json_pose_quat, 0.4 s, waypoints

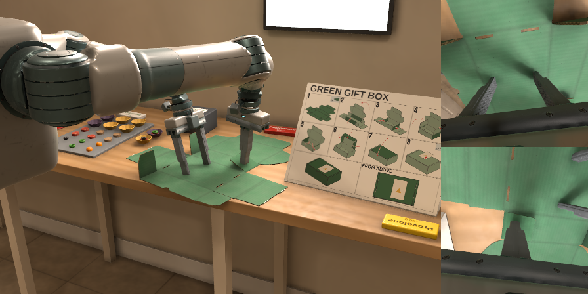R 758 -84 29, 0 9 -100, -1 100 9, 0. L 650 23 17, 0 -26 -97, 100 1 0, 85. Base. Camera -348 -951 633, 70 61 -37, 65 -76 -3
{"right": {"position": [0.758, -0.084, 0.029], "rotation": [0.001, 0.003, -0.999, -0.046], "gripper": 0.000}, "left": {"position": [0.650, 0.023, 0.017], "rotation": [0.092, 0.698, 0.704, -0.091], "gripper": 0.085}, "base": [0.000, 0.000, 0.000]}

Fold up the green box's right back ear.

{"right": {"position": [0.759, -0.084, 0.026], "rotation": [0.001, 0.003, -0.999, -0.050]}, "left": {"position": [0.649, 0.023, 0.007], "rotation": [0.090, 0.702, 0.700, -0.093]}}
